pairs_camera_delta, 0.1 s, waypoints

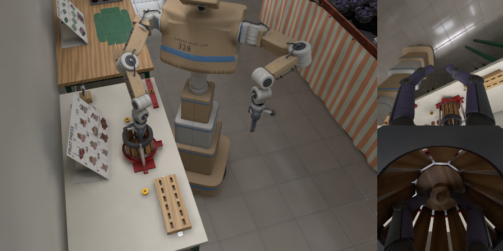R -275 91 1799, -15 66 74, -27 -74 61, 33, tips 0 -25 145, 0 25 146. L 313 6 1592, -1 64 77, -23 75 -62, 24, tips 0 20 146, 0 -20 147. Base. Camera 1537, 1 -64 -77

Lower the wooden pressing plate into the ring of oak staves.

R: position x=+0 y=+3 z=+4 grip=-14 thumb thumb_x=+0 thumb_y=+29 thumb_z=-13 index index_x=+0 index_y=-43 index_z=-23 | L: position x=+0 y=+0 z=+0 grip=+1 thumb thumb_x=+0 thumb_y=+0 thumb_z=+0 index index_x=+0 index_y=-2 index_z=+0 | base forward=-1 left=+0 turn_left=+0.0
